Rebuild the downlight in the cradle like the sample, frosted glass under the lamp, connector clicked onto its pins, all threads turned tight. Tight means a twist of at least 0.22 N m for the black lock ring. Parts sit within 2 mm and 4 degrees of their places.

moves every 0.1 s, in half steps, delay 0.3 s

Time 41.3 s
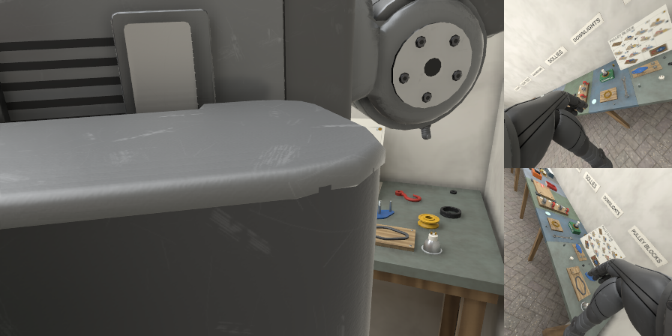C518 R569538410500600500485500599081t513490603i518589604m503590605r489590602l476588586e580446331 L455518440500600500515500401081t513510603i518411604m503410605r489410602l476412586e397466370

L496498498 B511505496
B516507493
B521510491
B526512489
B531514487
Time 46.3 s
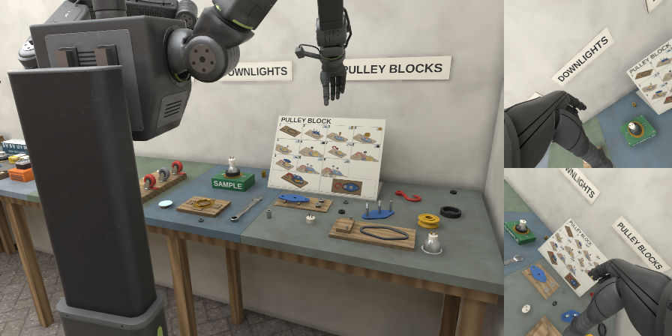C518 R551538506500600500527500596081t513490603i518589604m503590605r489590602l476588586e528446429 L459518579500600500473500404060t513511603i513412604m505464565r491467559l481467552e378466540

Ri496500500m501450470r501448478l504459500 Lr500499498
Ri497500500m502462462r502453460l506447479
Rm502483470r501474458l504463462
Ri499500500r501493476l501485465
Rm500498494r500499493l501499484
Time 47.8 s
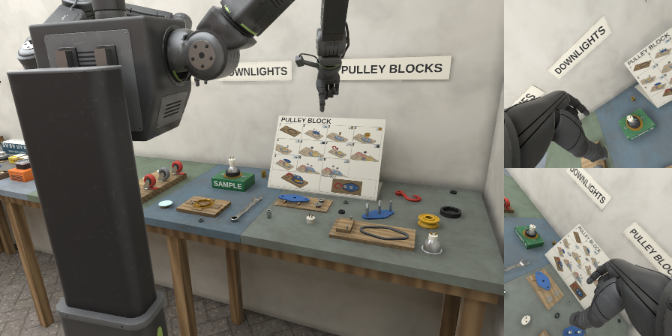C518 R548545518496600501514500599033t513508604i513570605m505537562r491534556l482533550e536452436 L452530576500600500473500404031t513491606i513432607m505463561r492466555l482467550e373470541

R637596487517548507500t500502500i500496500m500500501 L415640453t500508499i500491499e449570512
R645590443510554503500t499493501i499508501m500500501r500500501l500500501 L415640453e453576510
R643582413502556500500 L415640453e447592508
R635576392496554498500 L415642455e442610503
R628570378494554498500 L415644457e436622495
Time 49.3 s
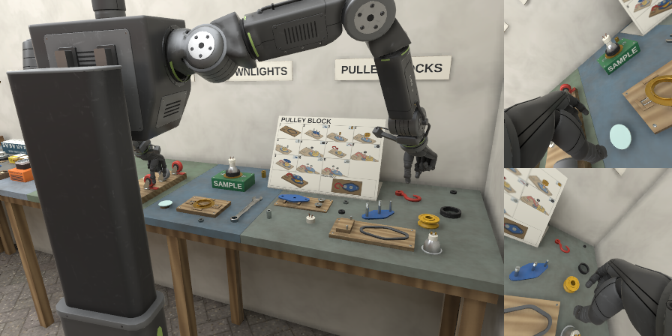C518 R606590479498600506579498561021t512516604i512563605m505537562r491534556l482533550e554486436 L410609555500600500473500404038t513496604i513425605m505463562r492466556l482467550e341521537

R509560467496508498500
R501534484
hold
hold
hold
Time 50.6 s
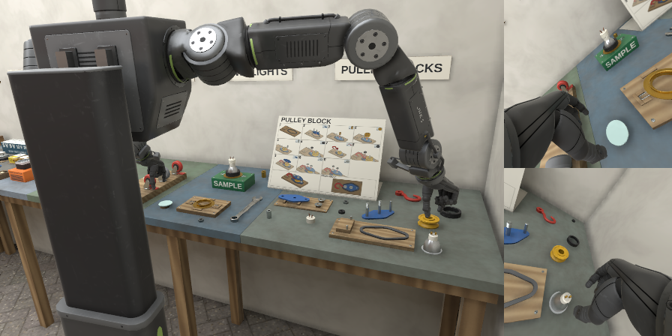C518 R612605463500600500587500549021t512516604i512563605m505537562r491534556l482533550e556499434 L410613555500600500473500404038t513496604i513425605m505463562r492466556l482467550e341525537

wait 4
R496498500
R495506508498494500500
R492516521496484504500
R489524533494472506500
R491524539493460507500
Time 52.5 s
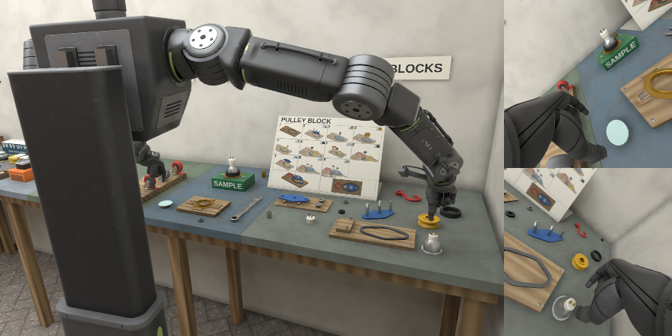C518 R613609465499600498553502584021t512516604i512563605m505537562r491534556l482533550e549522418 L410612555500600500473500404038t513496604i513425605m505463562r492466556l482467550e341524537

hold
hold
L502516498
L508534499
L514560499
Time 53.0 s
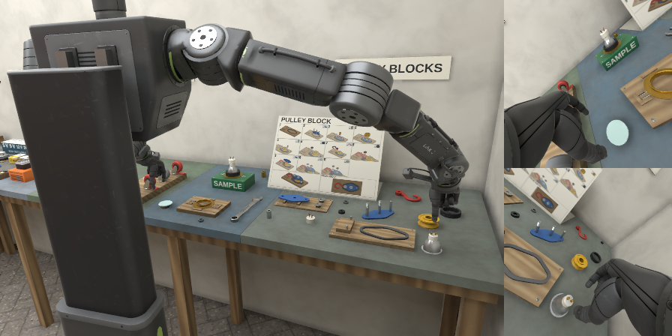C518 R614608464500600500551500586021t512516604i512563605m505537562r491534556l482533550e548523416 L410612555500600500473500404038t513496604i513425605m505463562r492466556l482467550e341524537

L518578499e546550504
L516582499
L510576499
L504558498
L500542498
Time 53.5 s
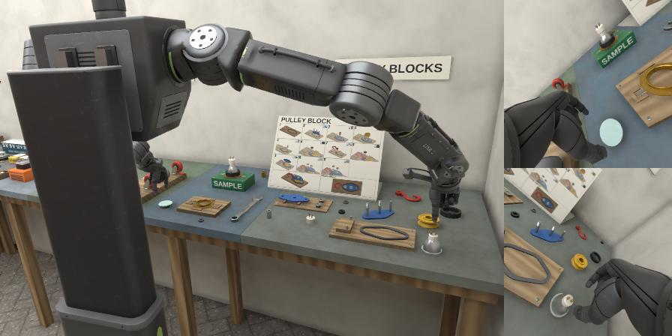C518 R614608464500600500551500586021t512516604i512563605m505537562r491534556l482533550e548523416 L412620555500600500473500404038t513496604i513425605m505463562r492466556l482467550e345530537

L498524498
hold
hold
hold
hold
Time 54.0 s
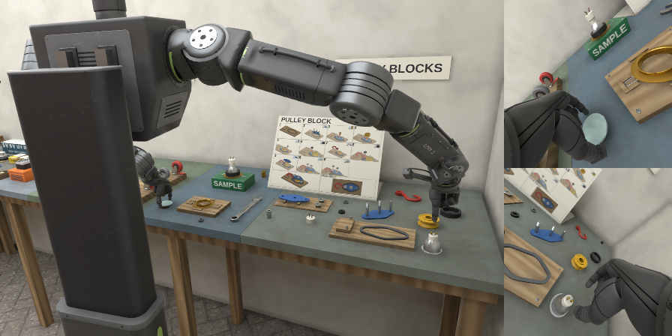C518 R614608464500600500551500586021t512516604i512563605m505537562r491534556l482533550e548523416 L413631555500600500473500404038t513496604i513425605m505463562r492466556l482467550e350537536

Lt500496500i500503500
L496500498t500494500i500505500
L496502500
Lt500495500i500505500
Lt500496500i500505500
Lt500500501i500501500
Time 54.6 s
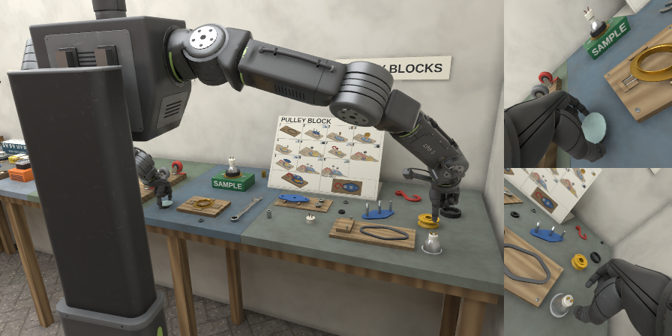C518 R614608464500600500551500586021t512516604i512563605m505537562r491534556l482533550e548523416 L413632555500600500473500404033t513492604i513429605m505463562r492466556l482467550e351537536

Lt500495500i500505500m500500499r500500499l500500499
L498500498t500492499i500507499m500500497r500500497l500500498
Ll501500498
Lt500492499i501508499m500500497l501500498
Lm500500497r500500498l501500498
Lr500500498l500500498
Lm500500497r500500498l500500498
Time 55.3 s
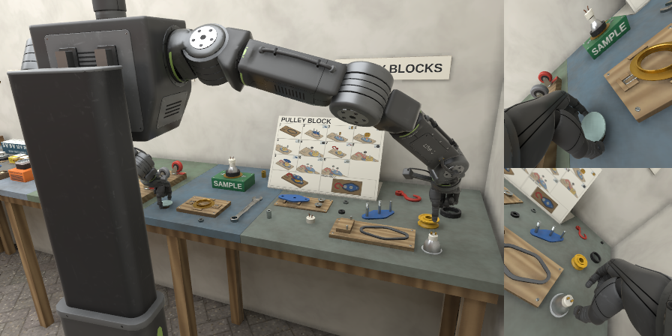C518 R614608464500600500551500586021t512516604i512563605m505537562r491534556l482533550e548523416 L413632555500600500473500404029t513489604i512432605m505463560r492466554l482467549e351537536

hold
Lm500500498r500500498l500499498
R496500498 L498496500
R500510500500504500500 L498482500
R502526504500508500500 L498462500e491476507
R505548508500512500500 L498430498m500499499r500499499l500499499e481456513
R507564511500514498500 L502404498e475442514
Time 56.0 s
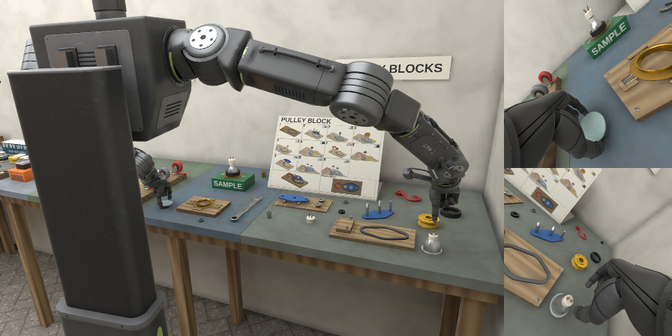C518 R614608464500600500551500586021t512516604i512563605m505537562r491534556l482533550e548523416 L413632555500600500473500404029t513489604i513432605m505463555r492466550l482466545e351537536

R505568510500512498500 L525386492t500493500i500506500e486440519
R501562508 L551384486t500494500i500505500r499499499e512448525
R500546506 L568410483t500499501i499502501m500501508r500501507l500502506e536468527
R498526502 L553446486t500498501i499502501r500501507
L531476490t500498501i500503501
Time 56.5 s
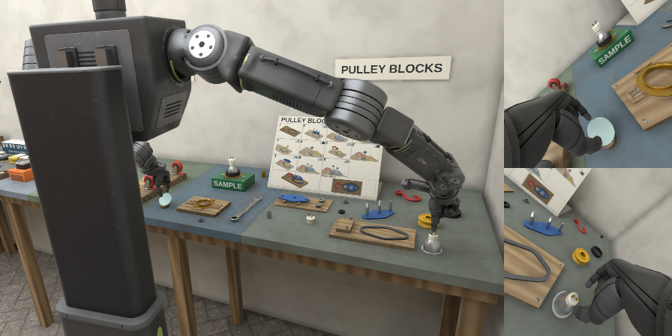C518 R615617465500600500557500582021t512516604i512563605m505537562r491534556l482533550e547532421 L414619555500600500473500404018t513482604i513440604m505462554r492466549l482465544e347530538

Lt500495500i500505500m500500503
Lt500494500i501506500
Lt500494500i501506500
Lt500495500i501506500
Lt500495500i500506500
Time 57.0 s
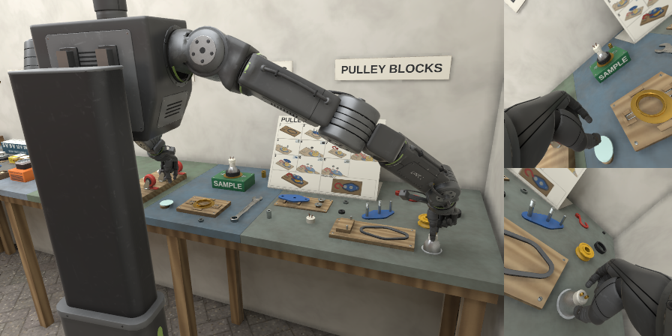C518 R616624466500600500558500581021t512516604i512563605m505537562r491534556l482533550e545539426 L423608553500600500473500404010t513477605i513445606m505464562r492466555l482467550e352526541

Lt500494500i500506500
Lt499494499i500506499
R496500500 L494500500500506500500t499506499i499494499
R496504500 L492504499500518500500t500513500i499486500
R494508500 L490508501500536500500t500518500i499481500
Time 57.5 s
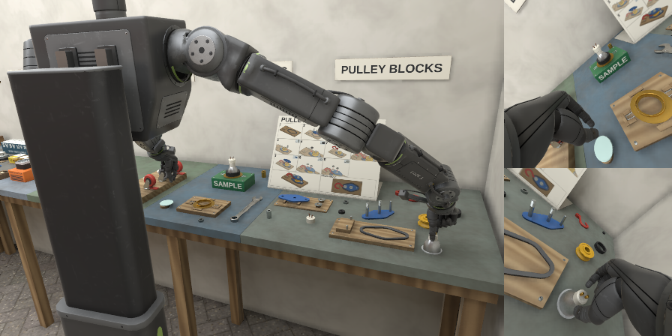C518 R616623466500600500558500581021t512516604i512563605m505537562r491534556l482533550e545539426 L423608553500600500473500404000t513469605i514453606m505464563r492466555l482467550e352526541

L488514503500558500500t500519500i499480500
L484516505500578498500t500518500i500482500e457478487
L482520505500592498500e461468491
L480522504500600498500e480460500
L479522506500604498500e501450512
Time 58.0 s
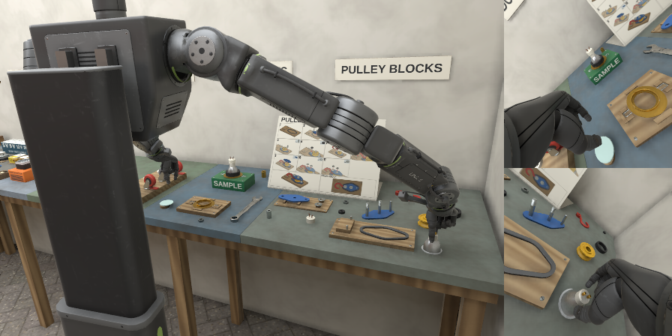C518 R615625466500600500558500581021t512516604i512563605m505537562r491534556l482533550e545540426 L423609553500600500459500409020t512483605i513437606m505464563r492466555l482467550e349524541

L477522506500606500500
L477522506500606500500
L477522506500606500500
L477524506500606500500
L477530506498602500500e561506521
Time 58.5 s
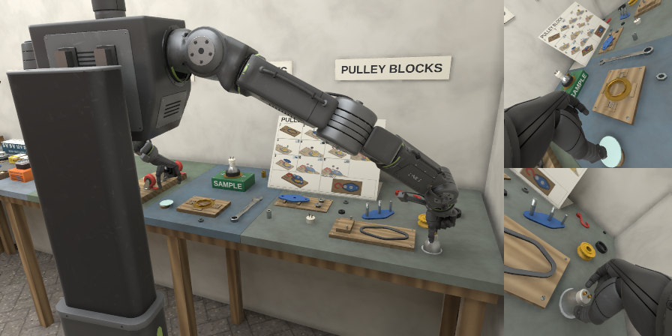C518 R615625466500600500558500581021t512516604i512563605m505537562r491534556l482533550e545540427 L420614554500600500412500453039t512496605i513426606m505464563r492466555l482467550e346517541

L480540504498598500500e549534510
L482554503498580500500e540560501
L486568501500554502500e527578490
L488568499500528502500e513580483
L492558497
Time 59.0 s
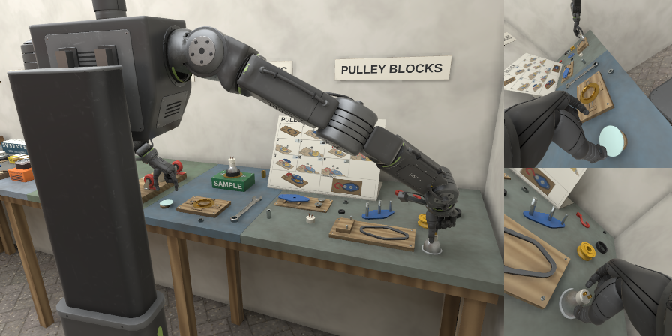C518 R615625466500600500558500581021t512516604i512563605m505537562r491534556l482533550e545540427 L416619556501600501402501520039t512496605i513426606m505464563r492466555l482467550e356514545

L494540496
hold
hold
hold
hold
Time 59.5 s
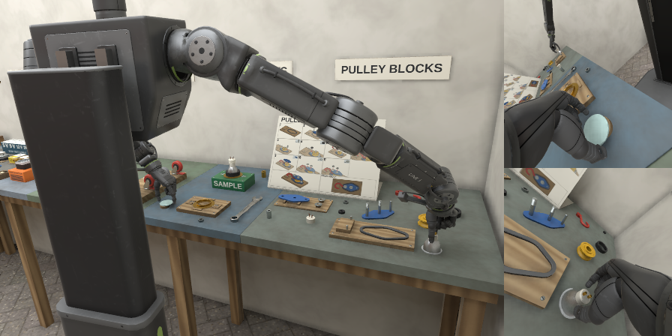C518 R615625466500600500558500581021t512516604i512563605m505537562r491534556l482533550e545540427 L414631556500600500410500543039t512496605i513426606m505464563r492466555l482467550e359528543

hold
Rt500505500i500496500 Lt500496500i500503500
hold
Rt500505500 Lt500496500i500503500
Rt500504500i500496500 Lt500497500i500503500
Rt500503500 Lt500497500i500504500
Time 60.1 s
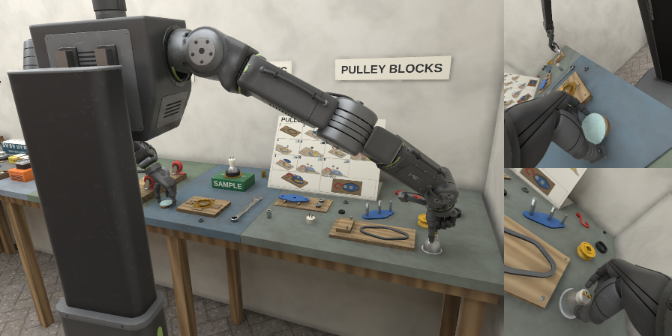C518 R615625466500600500558500581019t512518604i512561605m505537562r491534556l482533550e545540427 L414632556500600500410500543036t512494605i513427606m505464563r492466555l482467550e359529543

Rt500503500i500497500 Lt500497500
Rt500504500i500497500 Lt500496500i500504500
Ri500497500 L498500500t500497500i500503500m500500499
Rt500499500i500496500 Lt501493499i501507499m500500497r500500498l501500498
Rt500502499i500497499r500500499l500500499
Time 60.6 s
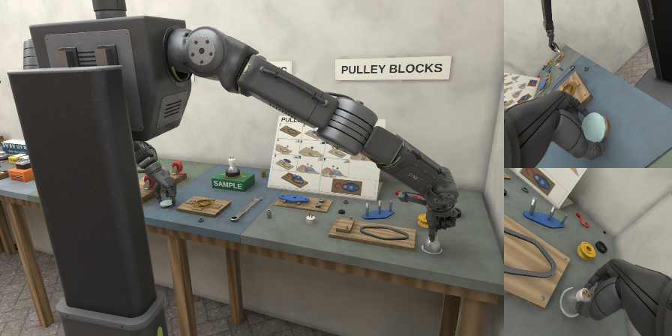C518 R615625466500600500558500581011t513523604i513557605m505537562r491534556l482533550e545540427 L414632556500600500410500543031t512491605i513431606m505464563r492466555l482467550e359529543

Rt501507498i501494498m500500497r500500497l500500498 Lt500492499i500508499m500500497r500500497
Rl501500498 Lt500491499m500500497l500500498
Rt501508498i501495499l501500498 Lr500500498
Rm500500497r500500498l501500498 Lm500500497r500500498l500500498
Rr500500498
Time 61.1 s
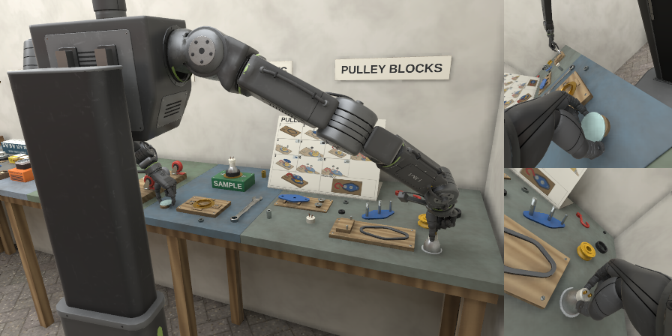C518 R615625466500600500558500581009t513524604i513555605m505537561r492534554l482533549e545540427 L414632556500600500410500543029t512490604i513432605m505464559r492466553l482467548e359529543

Ri501494499m500500497r500500498l500500498 Lm500500498r500500498l500499498
hold
Rt500506499m500500498r500500498l500500498
Lm500499499r500499499l500499499
R498488498 L498490498
R498468498 L498472498e486486503
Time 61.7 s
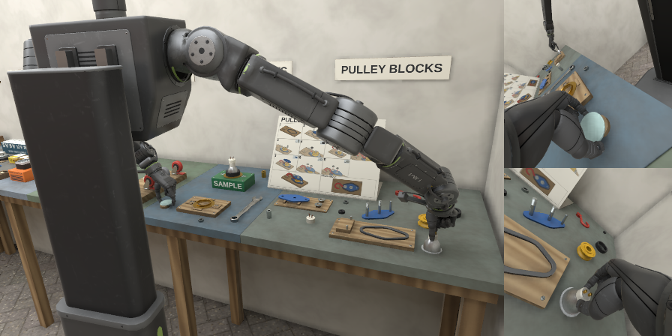C518 R615625466500600500558500581009t513525604i513556605m505537557r492533551l482533546e545540427 L414632556500600500410500543029t512489604i512432605m505463556r492466550l482467545e359529543

R500438496m500501499r500501499l500501499 L498446498e470468502
R498406496 L498418500r499499499e456452501
R490390499 L504402498e458442503
R475396512e521384458 L516406495
R458412527500498502500t501506498r500501499l500501500e509410461 L531418492
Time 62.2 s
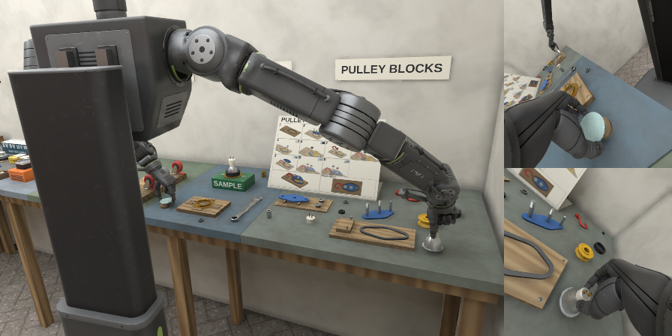C518 R616621466500600500558500581009t512525604i513556605m505537555r492534549l482533545e546536424 L415629556500600500410500543029t512489604i512432605m505462554r492466549l482465544e357527543

R447424534e488454449 L543428493e507458513
R430436543500496502500e473486438 L567442487e527470514
R406446553e463512431 L600456482e559480519
R380458565e457536436 L628474476e596492526
R366472576e450568448 L645492471e621506524
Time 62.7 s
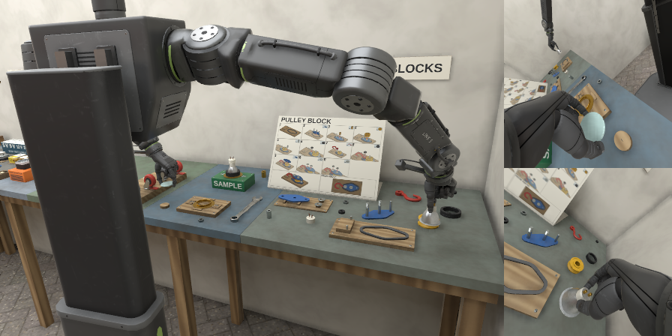C518 R611603468500600500558500581009t513525604i513556605m505538554r492535548l482535544e549517414 L418612555500600500410500543029t512489604i512432605m505462554r491465548l482465544e353516544

R359482583e443600463 L634522475e621528514
R357486589e449604484 L608552478e604554500
R352488591 L570568483500500498500e577568492
R348488592 L535568491
R346490590502498500500 L512552495
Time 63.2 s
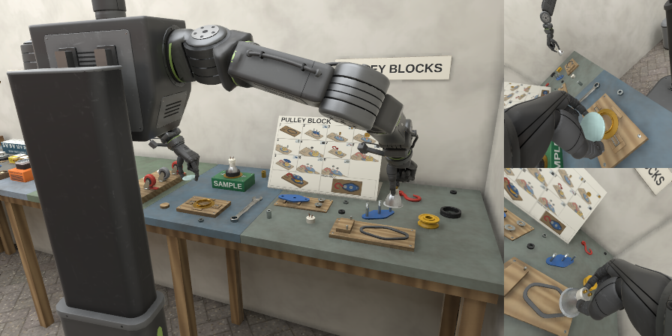C518 R590596481499600499557501582009t513525604i513556605m505538554r492535548l482535544e541524402 L441608551499600500410499543029t512489604i512432605m505462554r491465548l482465544e369514548

R347490588 L502530496500500498500
R349492586
R351492588e506556575
R351492588500498500500e503562587
R351492588e492572600
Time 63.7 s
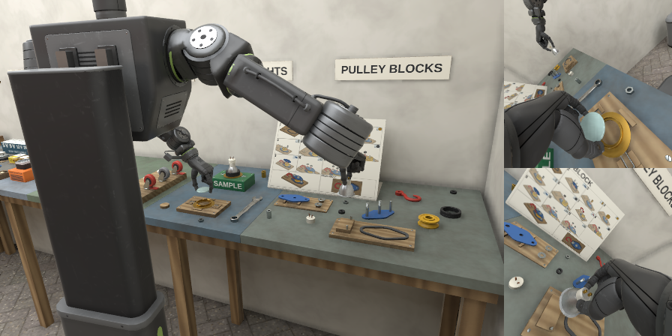C518 R561595498500600500557500582009t513525604i513556605m505538554r492535548l482535544e535539405 L451619550500600500410500543029t512489604i512432605m505462554r491465548l482465544e379525546

R353492585
R359492581e467578608
R378490571502496502500e502532606
R403490555e544476604
R439494533e560448581
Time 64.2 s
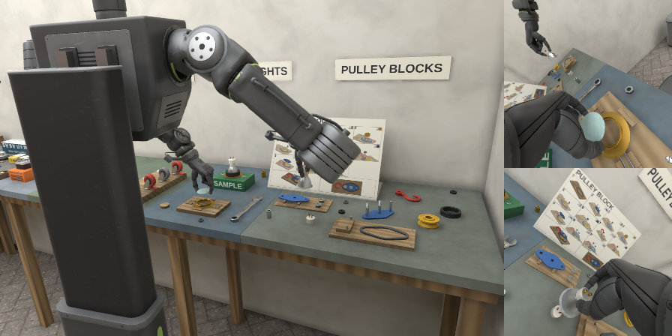C518 R533594515501600499556500583009t513525604i513556605m505538554r492535548l482535544e534552421 L451620550500600500410500543029t512489604i512432605m505462554r491465548l482465544e379525546

R473498512500500500500e546454550
R492500501e526472522
hold
hold
Rt501505499i500493498
